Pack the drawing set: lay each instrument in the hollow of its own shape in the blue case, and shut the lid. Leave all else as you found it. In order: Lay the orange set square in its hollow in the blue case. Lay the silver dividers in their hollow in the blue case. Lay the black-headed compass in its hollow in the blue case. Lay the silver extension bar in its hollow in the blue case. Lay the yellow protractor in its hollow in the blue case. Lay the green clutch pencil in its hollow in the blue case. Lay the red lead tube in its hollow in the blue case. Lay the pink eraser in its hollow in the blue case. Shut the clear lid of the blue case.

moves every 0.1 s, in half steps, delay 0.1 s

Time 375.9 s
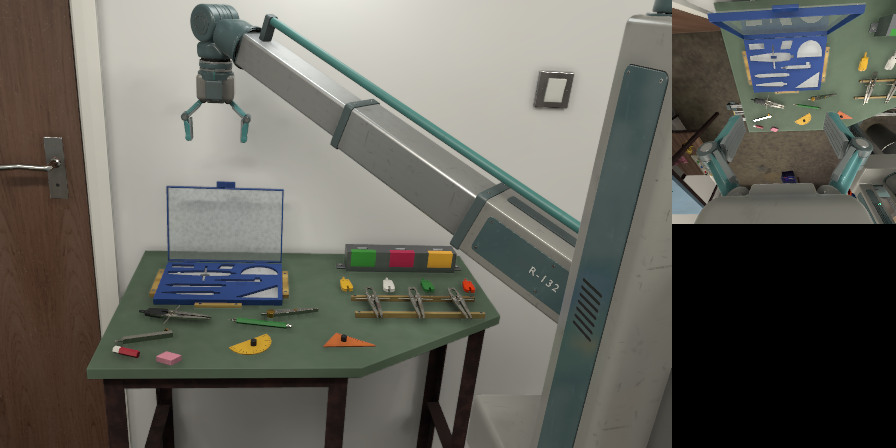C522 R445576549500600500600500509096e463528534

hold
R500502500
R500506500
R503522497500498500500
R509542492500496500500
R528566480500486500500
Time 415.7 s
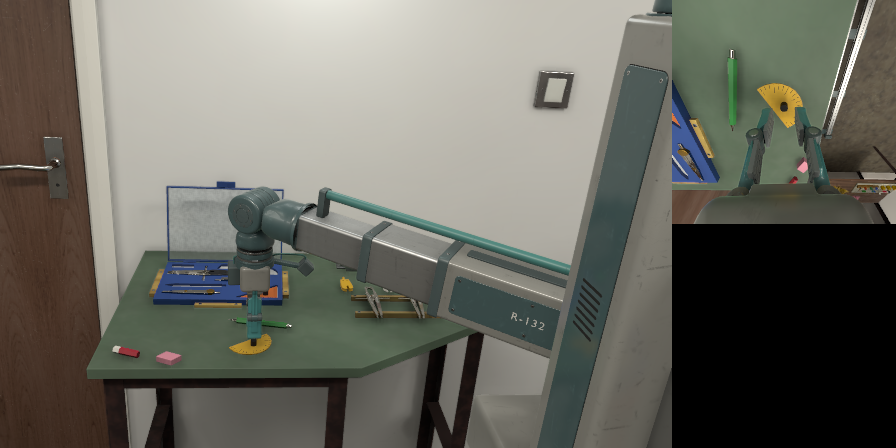C522 R472648491500600500517500401028e494593479

R500520500
R500524500
R500526500
R500520500
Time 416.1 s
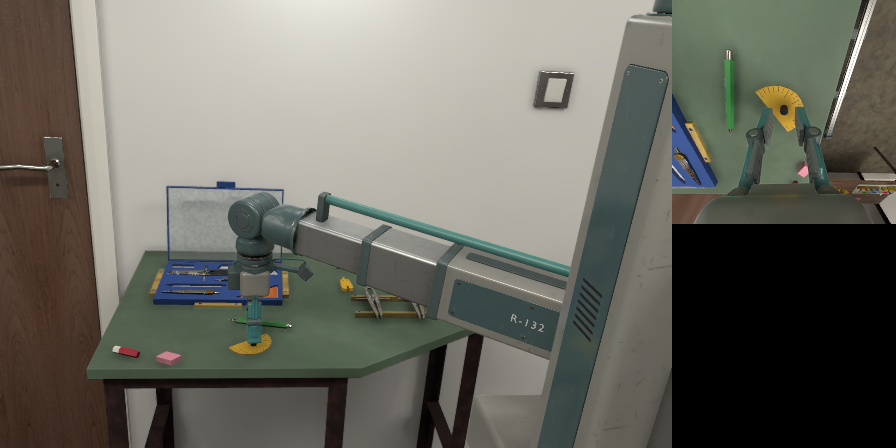C522 R472651491500600500517500401028e494596479

R500512500
hold
hold
R500500500500500500481
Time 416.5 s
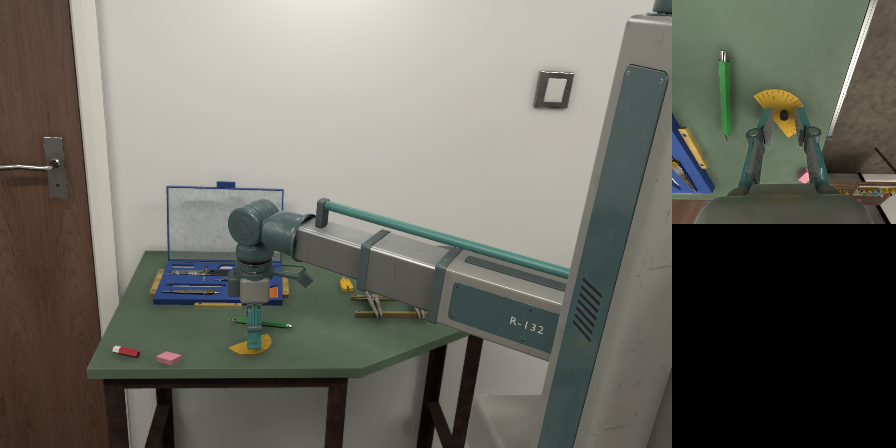C522 R472653491500600500517500401028e494597479

hold
hold
hold
hold
R500500500500500500497
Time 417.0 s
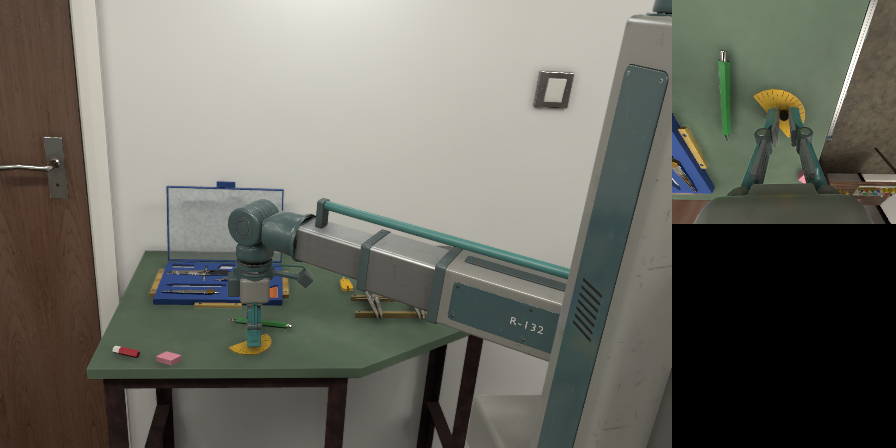C522 R472653491500600500517500401011e494597479

hold
hold
R501494501
R501484501
R500466506500494500500
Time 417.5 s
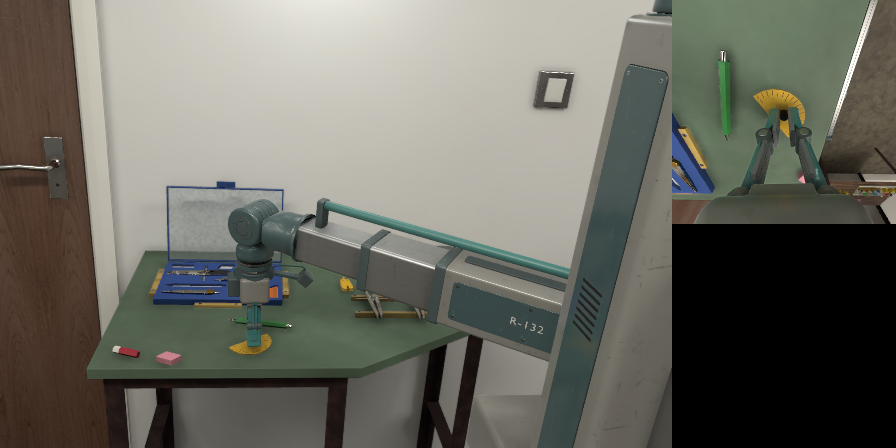C522 R472653491500600500517500401010e494597479

R498452513500486500500
R497454532500462500500
R496464558500438500500
R494480583500414500500
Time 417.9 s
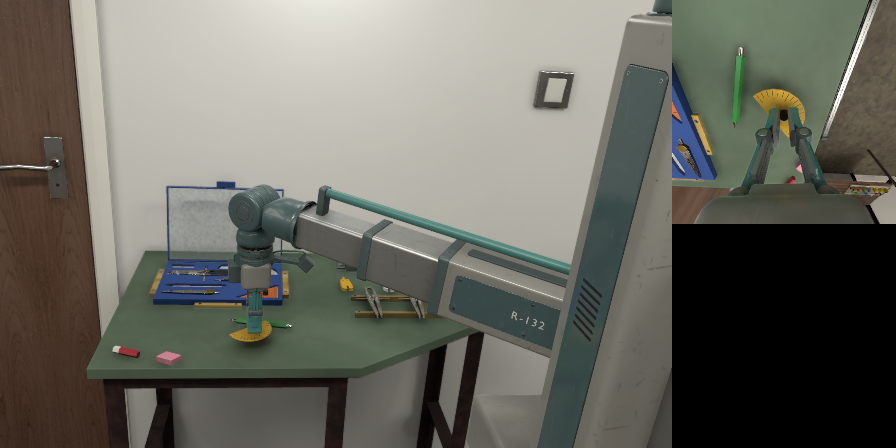C522 R472645495500600500531500405010e494590484

R492492602500400500500
R490500611500392500500
R490500614500390500500
R490500614500390500500
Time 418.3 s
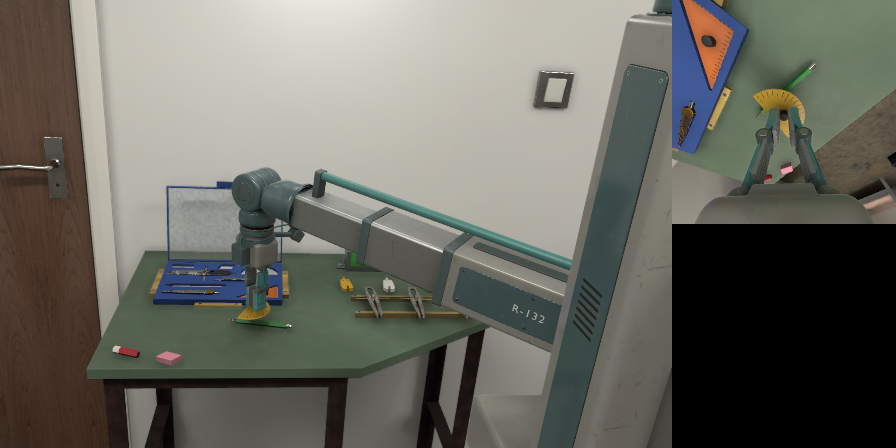C522 R471644512500600500580500440010e491589501

R490500614500388500500
R491500616501388501500
R491500616501388501500
R490500614501388501500
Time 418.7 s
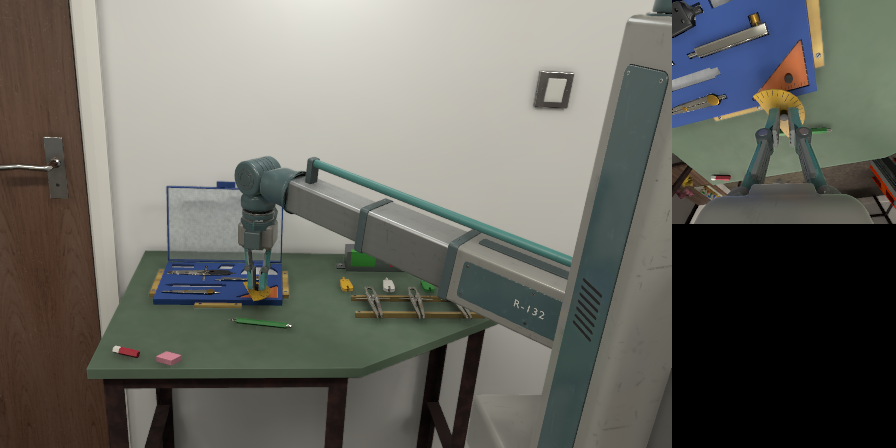C522 R469644533500600500600500503010e488589520

R490500614501388499500
R490502611501390499500
R491506607501394499500
R494512589500410500500
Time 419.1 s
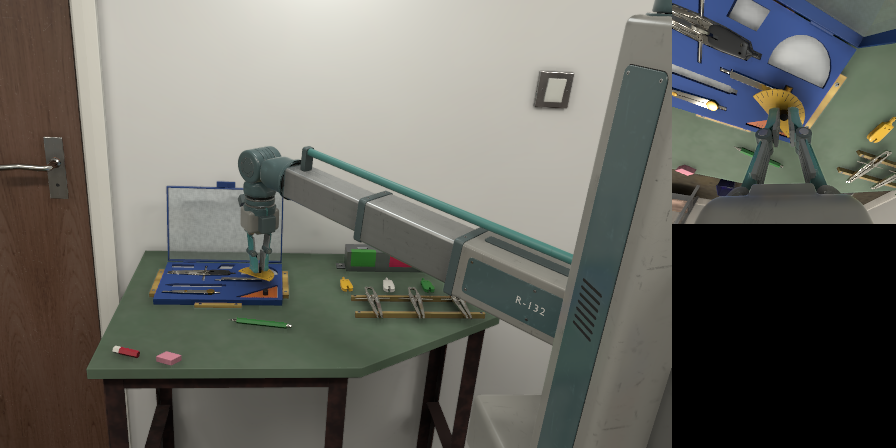C522 R467644553500600500575500566010e485589539

R495516566500428500500
R497516538500456500500
R498514518501476501500
R500510506
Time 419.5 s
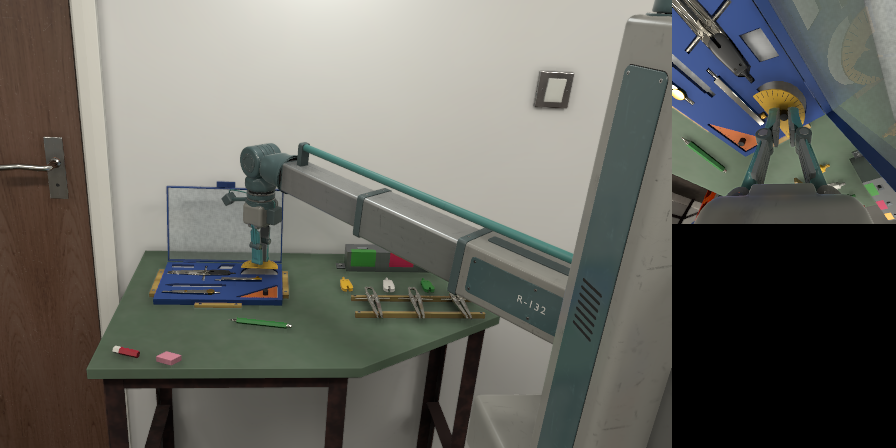C522 R466647565500600500544500590010e484591547

R500506500
hold
hold
hold
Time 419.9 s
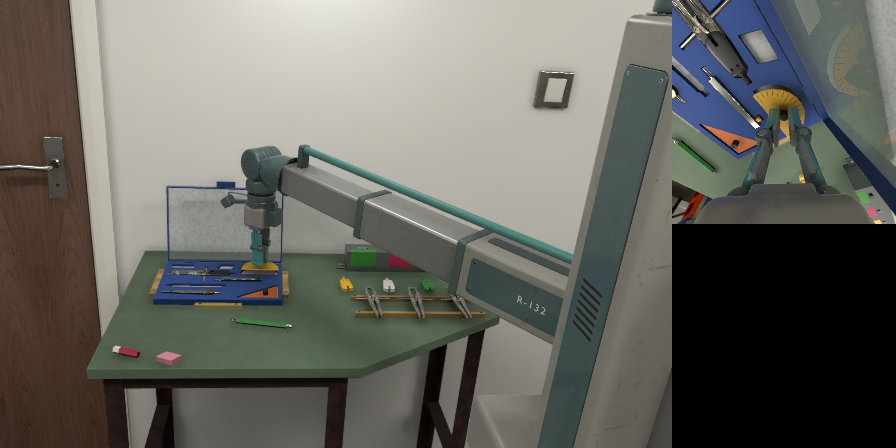C522 R466648565500600500541500591010e484592547

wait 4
R500502500
hold
R500508500
R499512501497500500500
R499516501
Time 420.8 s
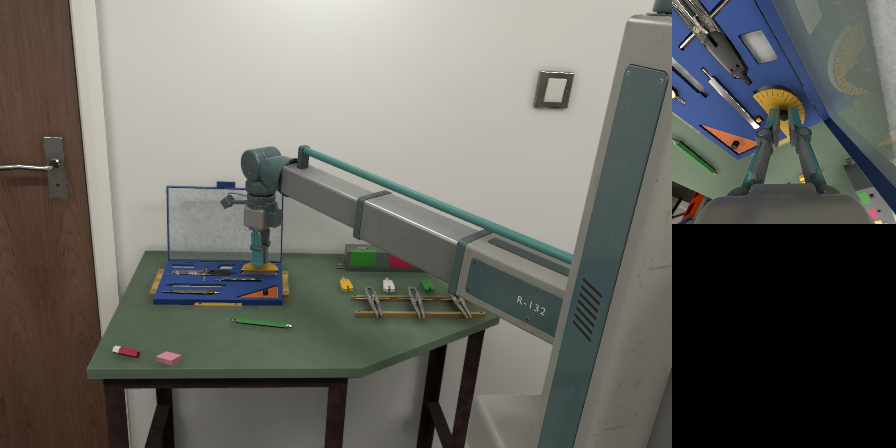C522 R466648565500600500542500591010e484593547

R499516501
R500512500
hold
R500504500
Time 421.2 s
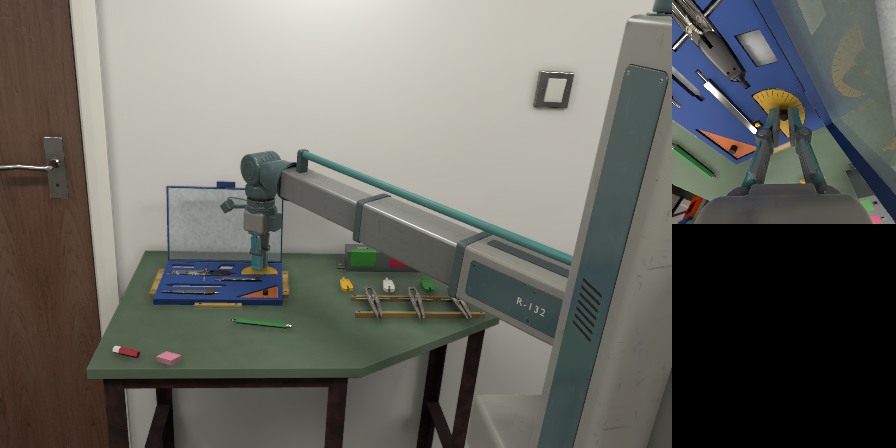C522 R466651565500600499542501591010e484595548

hold
hold
hold
R500500500500500500506
hold
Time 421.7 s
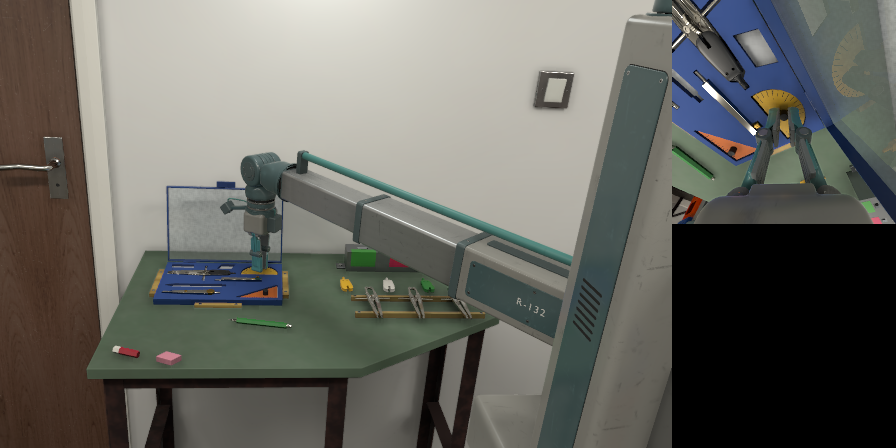C522 R466651565500600499542501591010e484595548

hold
hold
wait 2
R500494500
R501486499
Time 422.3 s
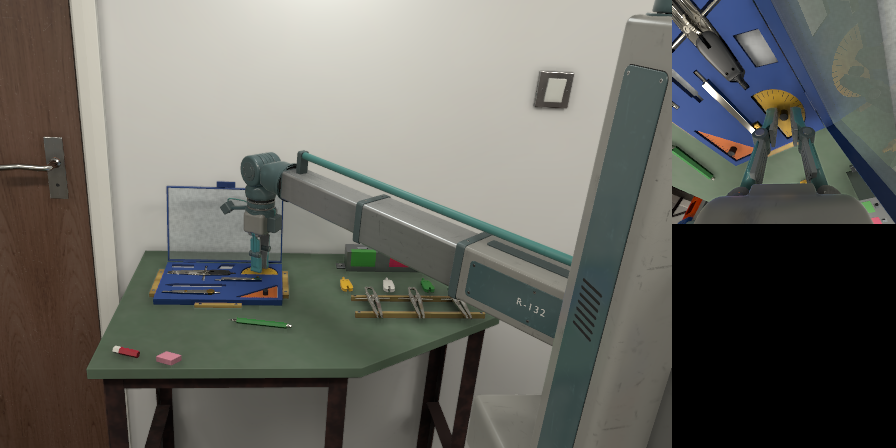C522 R466651565500600499542501591017e484595548

R502470493500498500500
R504460483500496500500
R505462455500492500500
R510474424500486500511
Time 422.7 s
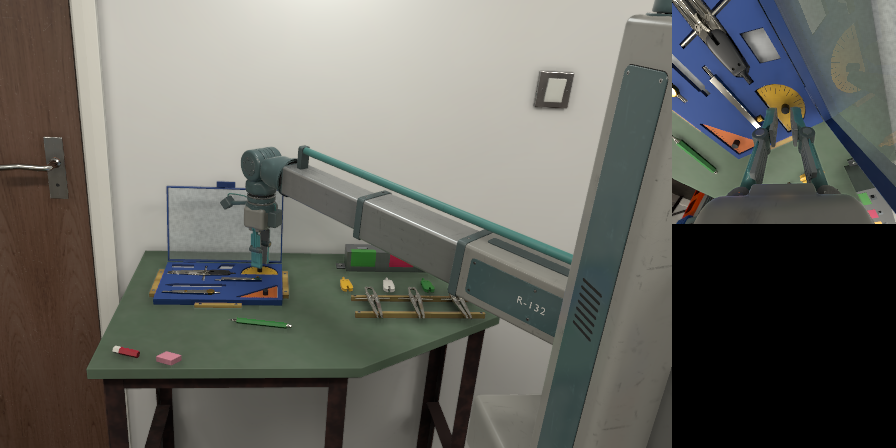C522 R466646563500600499540501592017e484590545

R516488389500482500500
R520496367500478500500
R521502352500476500500
R521506350500476500500
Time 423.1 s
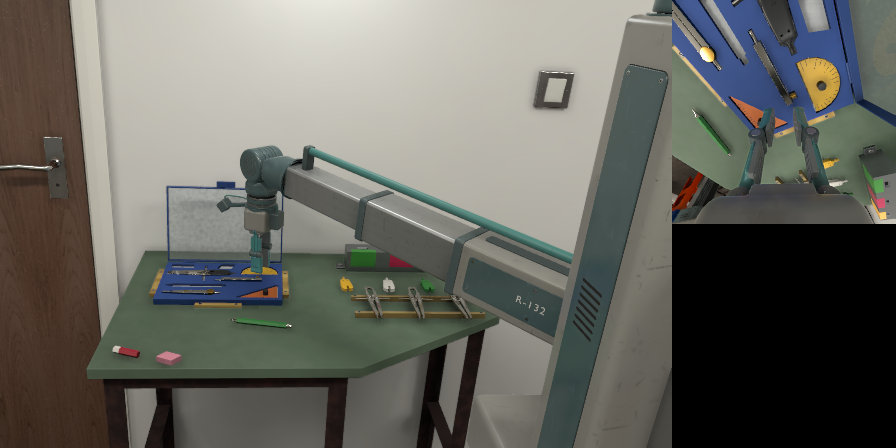C522 R469644543500600499529501596027e488589524

R519512354500476500500
R519514362500478500500
R516516392500482500500
R511514423500486500500
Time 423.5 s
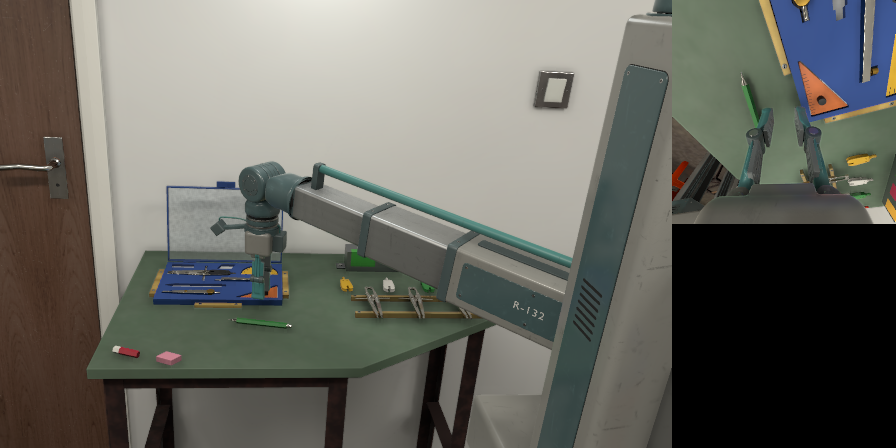C522 R473646518500600500515500599028e493591501

R505512458
R501508480500496500500
hold
hold
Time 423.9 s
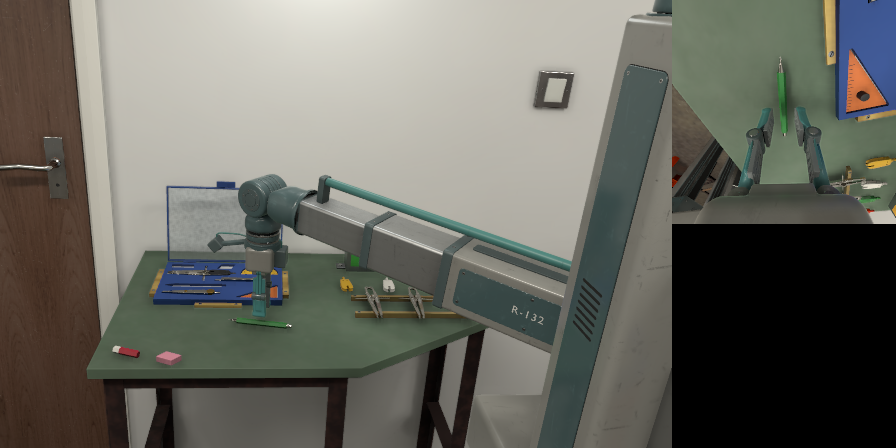C522 R474648510500600500510500599028e494593496

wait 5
R500502500
R500506500
R500514500
R500522500
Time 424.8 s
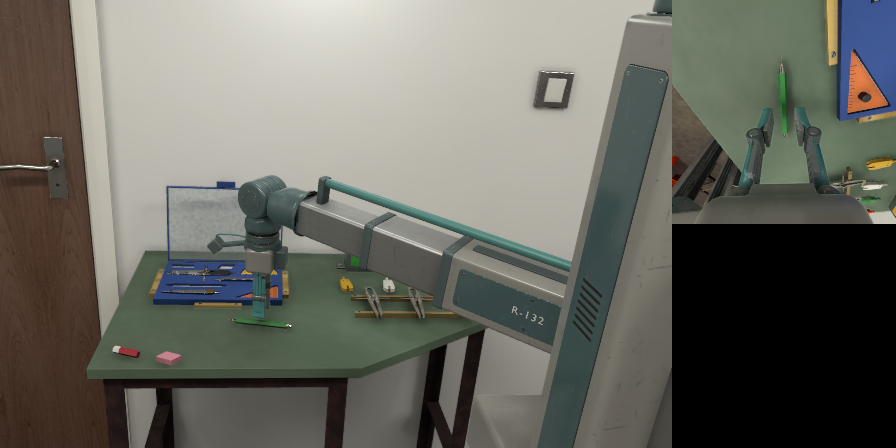C522 R474648510500600500510500599028e494593496

R501528499
R501530499
R500522500
R500514500
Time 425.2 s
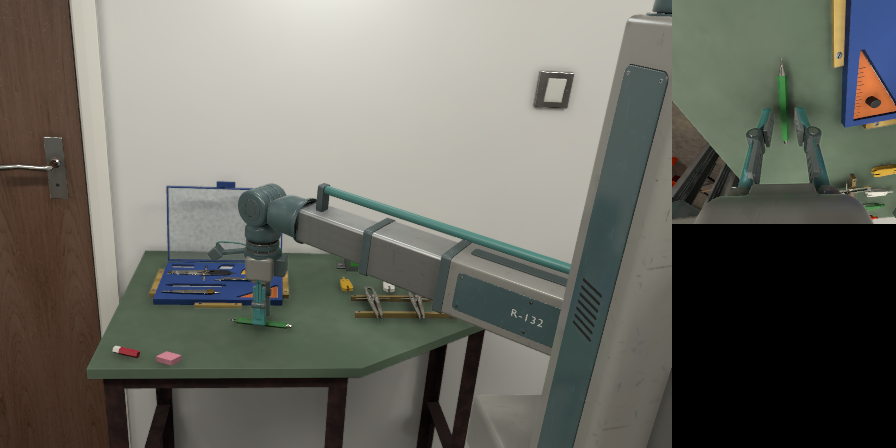C522 R474653510500600500510500599028e494598496

hold
hold
R500500500500500500481
hold
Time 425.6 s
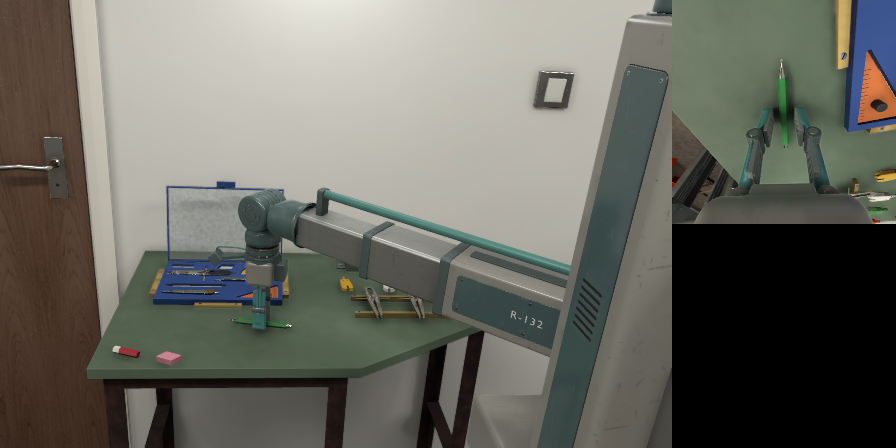C522 R474654510500600500510500599028e494598496

hold
hold
hold
hold
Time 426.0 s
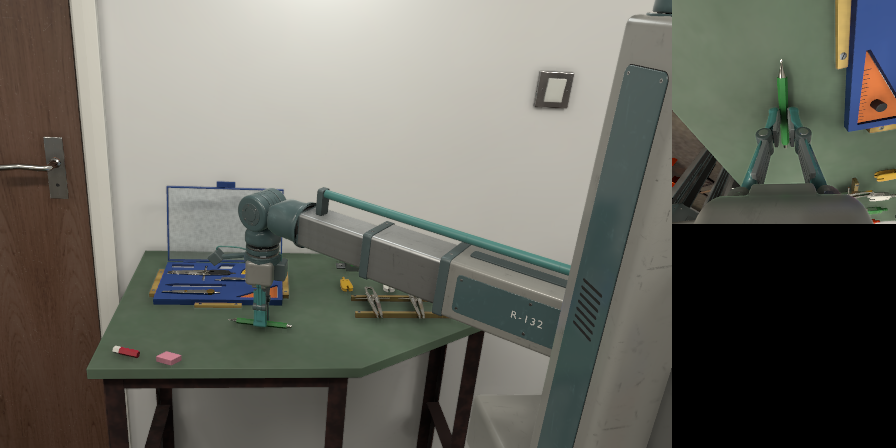C522 R474654510500600500510500599009e494598496

hold
hold
R500502500500500500510
hold
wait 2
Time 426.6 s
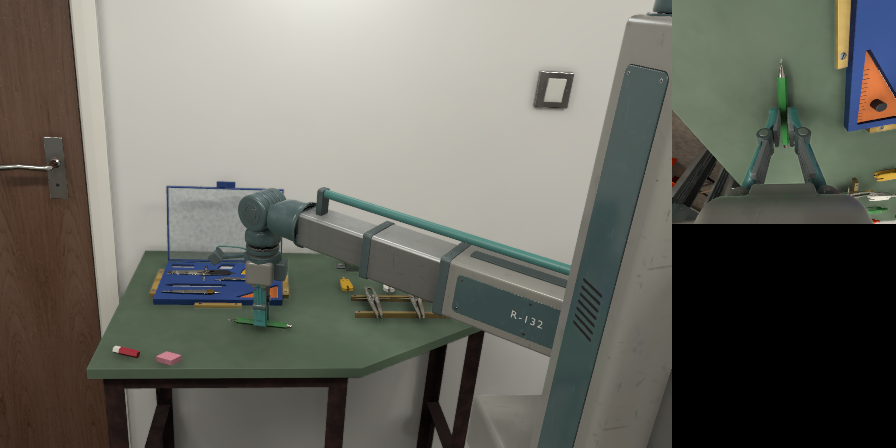C522 R474654510500600500510500599015e494598496

hold
hold
R500500500500500500490
hold
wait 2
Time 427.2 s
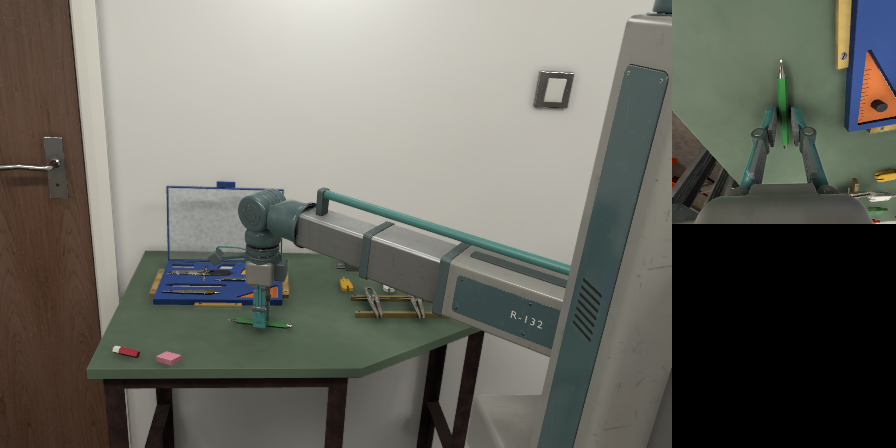C522 R474654510500600500510500599013e494598496

R500502500500500500497
hold
hold
hold
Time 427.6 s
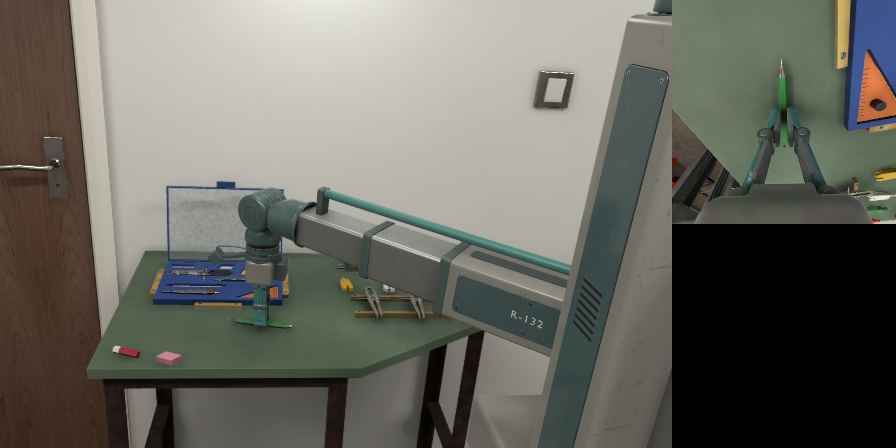C522 R474654510500600500510500599008e494598496

R499504501500500500511
hold
hold
hold
hold
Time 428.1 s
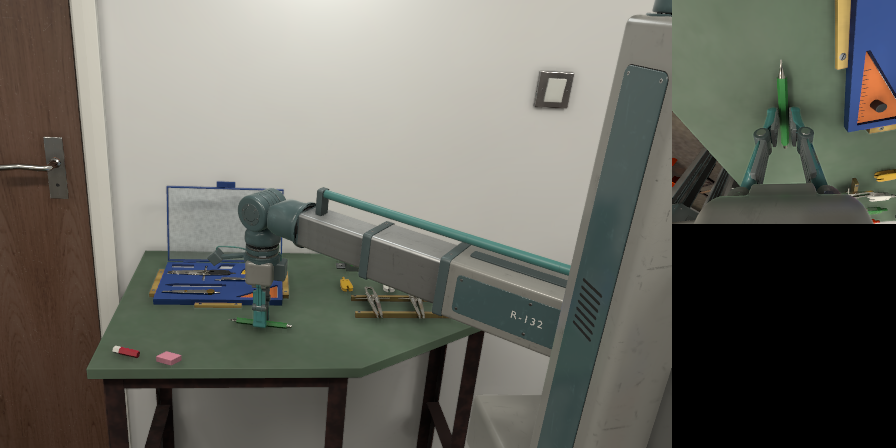C522 R474655510500600500510500599019e494598496

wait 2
R500502500
R500504500
hold
R500502500500500500490
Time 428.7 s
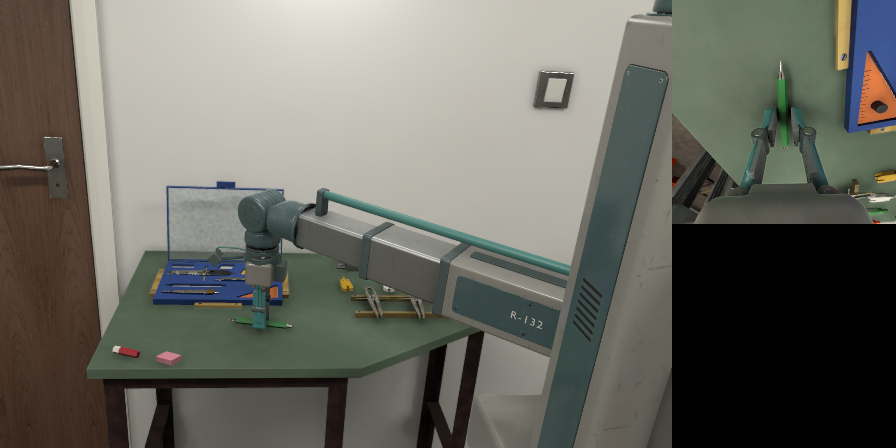C522 R474655510500600500510500599019e494599496

hold
hold
hold
hold
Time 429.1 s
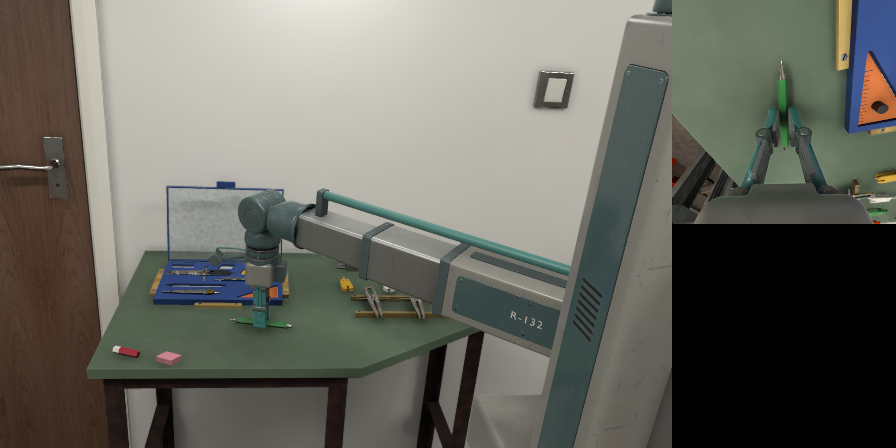C522 R474655510500600500510500599011e494599496

R500500500500500500497
hold
hold
R500492500
R500484500
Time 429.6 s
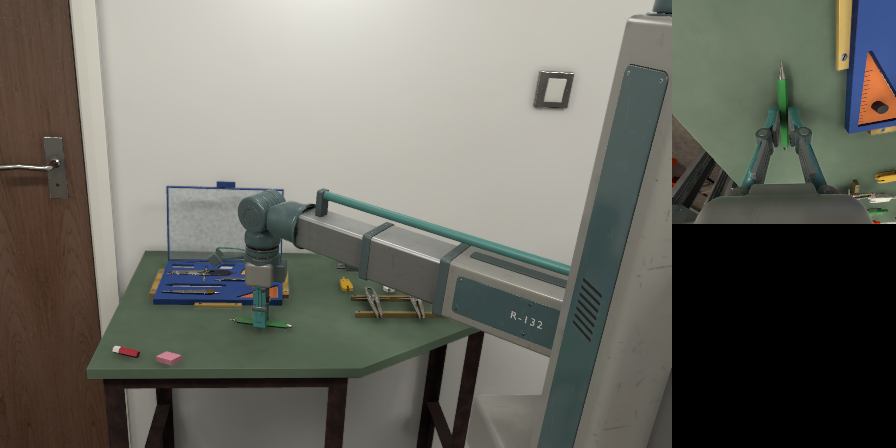C522 R474655510500600500510500599010e494599496

R497464503
R490448509500498500500
R469446525500494500500
R448456544500492500500
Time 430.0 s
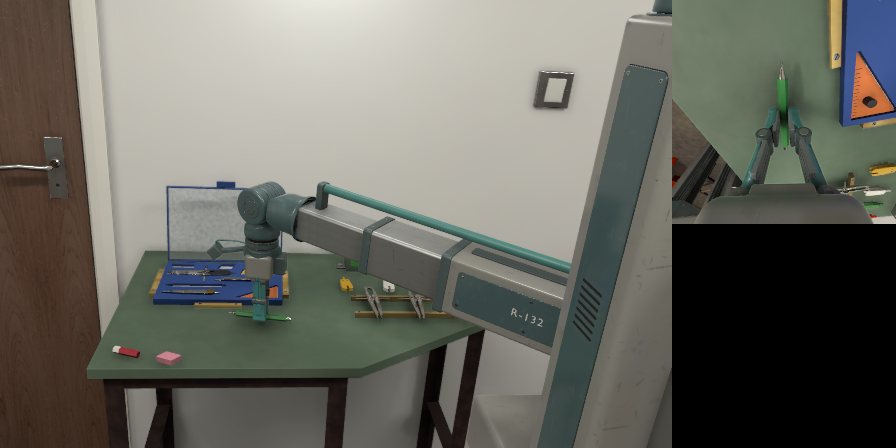C522 R473648511500600500510500600010e492592498

R423474564500488500500
R405488577500486500500
R398496584500486500500
R395502586500486500500
